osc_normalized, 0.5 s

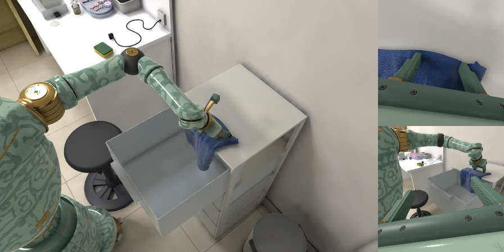R 449 -52 1057, -34 94 -8, 91 35 22, 110. L 567 532 898, 33 56 -76, 86 -51 -1, 75. Camera 717 -85 1738, -24 55 -80, 91 41 0

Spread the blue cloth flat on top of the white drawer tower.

[0.000, 0.000, 0.000, 0.000, 0.000, 0.000, -1.00, 0.153, 0.309, -0.001, 0.075, -0.051, -0.022, -0.35]
